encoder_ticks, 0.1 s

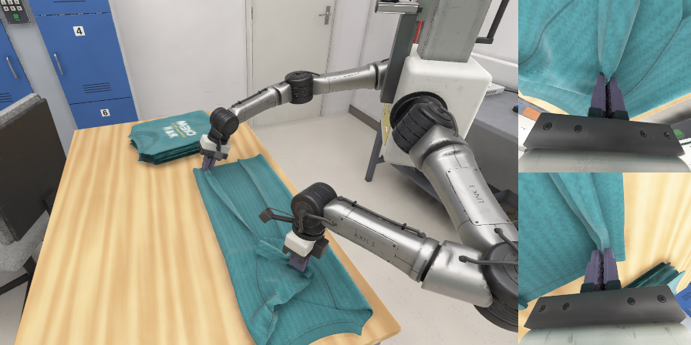R joints 82 -12 -95 46 76 -59 -65, 648 174 38, 33 25 -91, 72 55 42, 4. L joints 113 111 -122 135 71 -86 4, 264 492 50, 9 7 -99, -36 -93 -10, 4. Torso joints 220. Base. Camera 228 943 622, 23 -78 -58, -96 -29 0
2976,1915,969,2575,2910,1373,1304,4,3329,3314,661,3579,2853,1075,2098,4,220,0,0,2048

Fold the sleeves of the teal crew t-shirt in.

2972,1911,972,2565,2916,1368,1296,0,3321,3313,644,3573,2843,1095,2107,5,220,0,0,2048
